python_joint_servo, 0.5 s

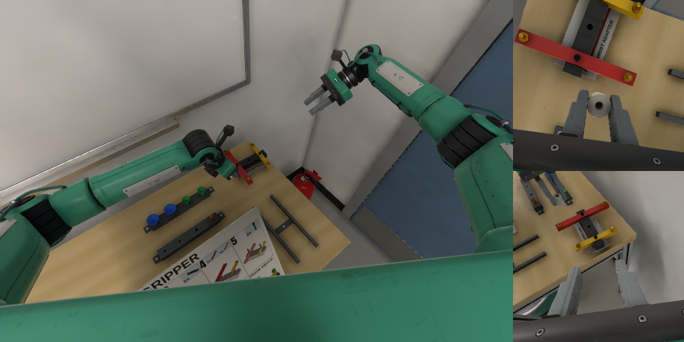R joints 67 36 -65 52 -61 84 -91, 727 -251 229, -11 76 -64, 99 15 1, 40. L joints 50 28 -73 98 -130 68 14, 582 31 97, 25 -31 -92, -78 -63 1, 24. Torso joints 802. Base. Camera 129 -8 742, 57 -6 -82, -10 -99 0
right.servo_j([1.161, 0.626, -1.137, 0.903, -1.064, 1.470, -1.584])
right.gripper.move(0.040)
left.servo_j([0.872, 0.493, -1.269, 1.718, -2.274, 1.193, 0.251])
left.gripper.move(0.024)
torso.move(0.802)
base.move(0.000, 0.000, 0.000)

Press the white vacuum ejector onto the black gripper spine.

right.servo_j([1.161, 0.628, -1.137, 0.908, -1.064, 1.469, -1.581])
left.servo_j([0.941, 0.264, -1.262, 1.363, -2.266, 1.143, 0.191])
left.gripper.move(0.013)
